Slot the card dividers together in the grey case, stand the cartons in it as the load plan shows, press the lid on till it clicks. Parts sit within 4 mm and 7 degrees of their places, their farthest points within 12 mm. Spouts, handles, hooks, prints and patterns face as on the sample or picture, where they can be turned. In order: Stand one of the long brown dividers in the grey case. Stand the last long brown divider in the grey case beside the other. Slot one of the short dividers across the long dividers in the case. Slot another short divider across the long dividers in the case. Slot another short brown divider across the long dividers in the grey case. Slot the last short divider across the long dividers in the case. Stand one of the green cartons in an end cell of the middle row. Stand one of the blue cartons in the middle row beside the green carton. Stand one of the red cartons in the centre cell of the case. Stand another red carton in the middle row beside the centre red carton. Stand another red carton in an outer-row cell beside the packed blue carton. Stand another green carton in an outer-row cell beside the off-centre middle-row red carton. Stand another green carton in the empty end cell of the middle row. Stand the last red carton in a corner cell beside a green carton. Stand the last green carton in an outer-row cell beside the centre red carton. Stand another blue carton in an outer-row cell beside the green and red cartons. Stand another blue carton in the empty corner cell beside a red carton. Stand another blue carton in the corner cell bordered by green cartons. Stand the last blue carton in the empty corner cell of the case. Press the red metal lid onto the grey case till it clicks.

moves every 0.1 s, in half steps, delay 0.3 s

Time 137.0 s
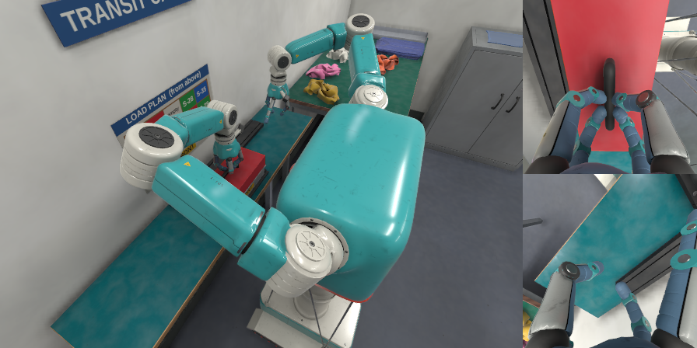C547 R514648474500600501411500546026t500481624i596500608m500520623r404500609e583581493 L471654402499600504596500529011t500512621i514500622m500487621r487500621e450579334

L500536500
L499498502498500499500
hold
hold
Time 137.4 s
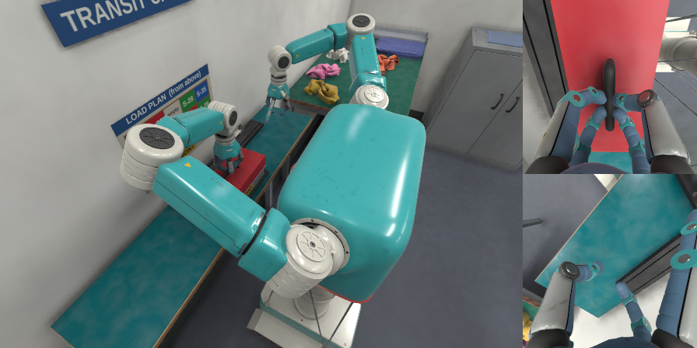C547 R514648474500600501411500546026t500481624i596500608m500520623r404500609e583581493 L471654402499600504596500529011t500511620i514500621m500487621r487500621e450580334

hold
hold
hold
L500496500
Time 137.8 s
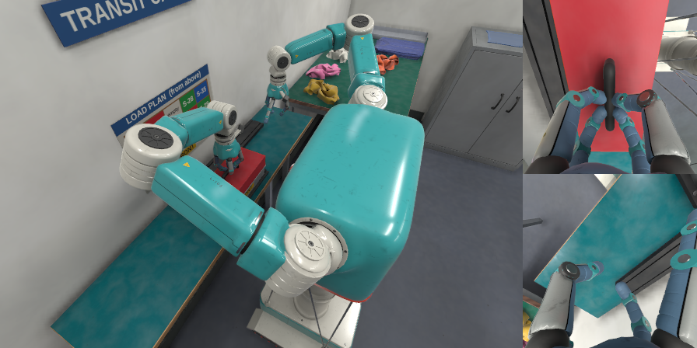C547 R514648475500600500411500546026t500481624i596500608m500520623r404500609e583581493 L471654402499600503596500528011t500511620i514500622m500487621r487500621e450580334

L500492500
L500490500
L500488500
hold
hold
L501496498
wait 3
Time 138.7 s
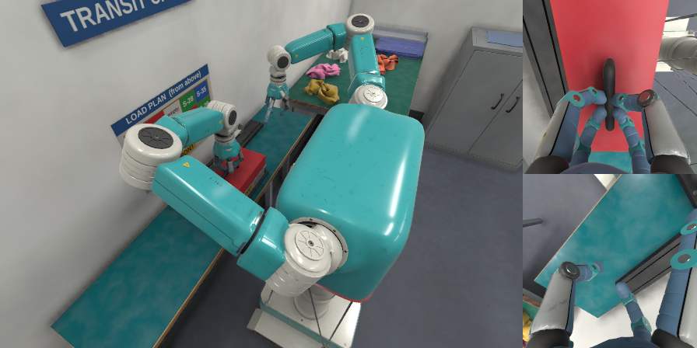C547 R514648475500600500411500546026t500481624i596500608m500520623r404500609e583581493 L471654402500600503596499528011t500511620i514500622m500487621r487500621e450580334

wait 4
Lt500481488i471500479m500528480r528500480
L500492500t500494497i490500495m500509495r509500495
L500490500t500501500i501500500m500499500r499500500
Lt500502500i502500500m500498500r498500500
L501494498t500503500i503500500m500497500r497500500
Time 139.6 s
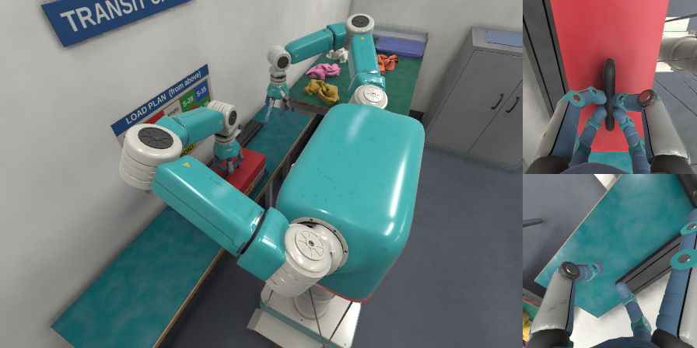C547 R514648475500600500411500546026t500481624i596500608m500520623r404500609e583581493 L471654402500600503596499528012t500512621i514500622m500486622r487500622e450579334

Lt500505500i505500500m500495500r496500500
Lt500511502i511500501m500490501r489500501
Lt500510502m500490501
Lt500508502i508500501
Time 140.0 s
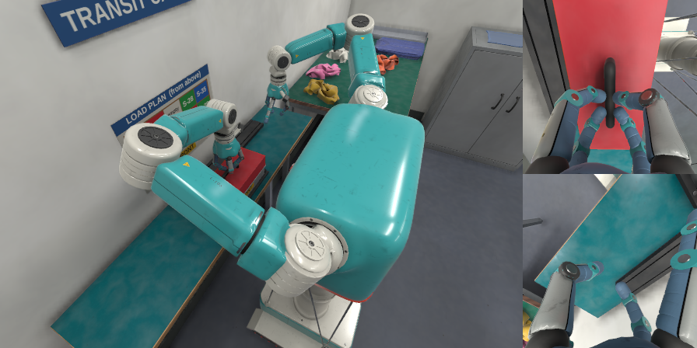C547 R514648475500600500411500546026t500481624i596500608m500520623r404500609e583581493 L471653402500600503596500529019t500516621i517500622m500483622r483500622e450579334

Lm500496501
Lr498500500
Lt500502500m500498500
Lt500501500m500499500
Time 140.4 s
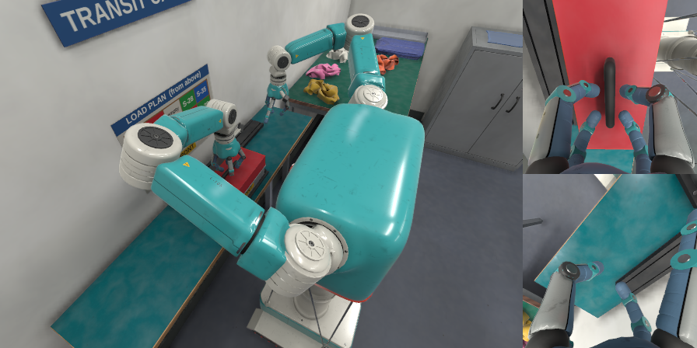C547 R514648475500600500411500546026t500481624i596500608m500520623r404500609e583581493 L471653402500600503596500529040t500527623i527500623m500473623r473500623e450579334

hold
L500494500
L500476500
L501450498
L503414492
L504396476497500500500
L507414441
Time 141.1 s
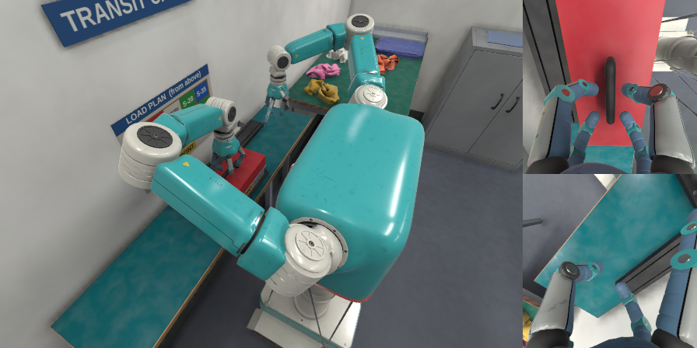C547 R514649475500600500411500546026t500481624i596500608m500520623r404500609e583581493 L471646401500600503596500528041t500527623i527500623m500473623r473500623e450577333

L508448415496500499500
L507476424e492474438
L507492451
L505496479
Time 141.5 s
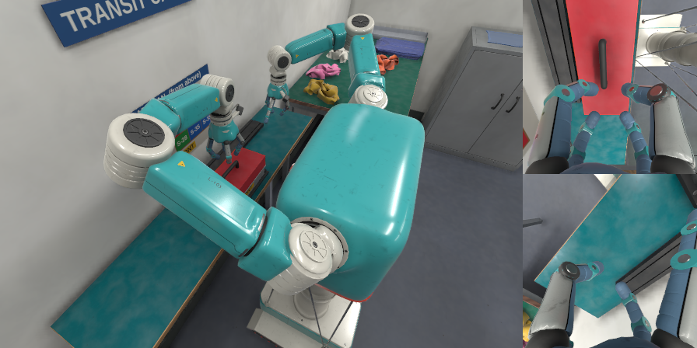C547 R514648475500600500411500546026t500481624i596500608m500520623r404500609e583581493 L472630388500600501596500529041t500527623i527500623m500473623r473500623e450568321

L502498494
hold
hold
hold
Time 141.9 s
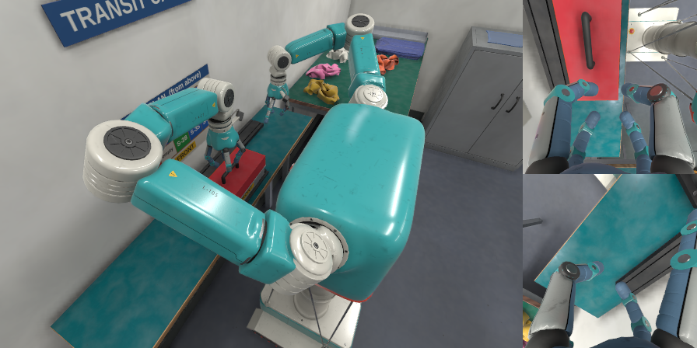C547 R514649475500600500411500546026t500481624i596500608m500520623r404500609e583581493 L473630384500600501596500528041t500527623i527500623m500473623r473500623e449565316

hold
hold
hold
hold
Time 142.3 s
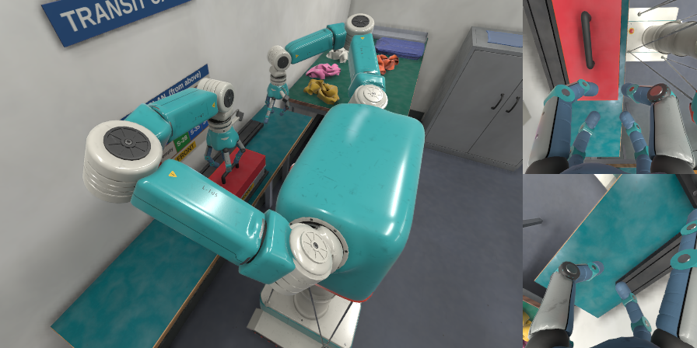C547 R514648475500600500411500546026t500481624i596500608m500520623r404500609e583581493 L473630384500600501596500528041t500527623i527500623m500473623r473500623e449565316

hold
hold
hold
hold
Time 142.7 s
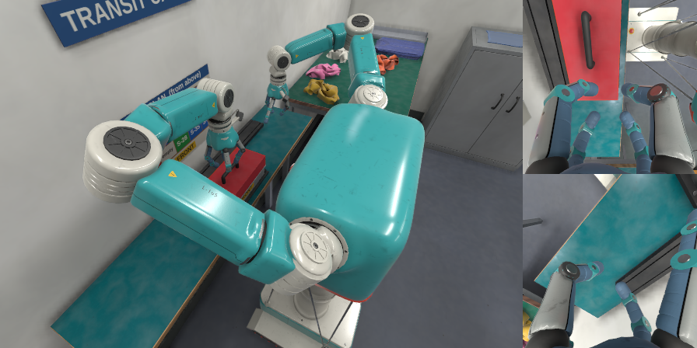C547 R514648475500600500411500546026t500481624i596500608m500520623r404500609e583581493 L473630384500600501596500529041t500527623i527500623m500473623r473500623e449565316

done
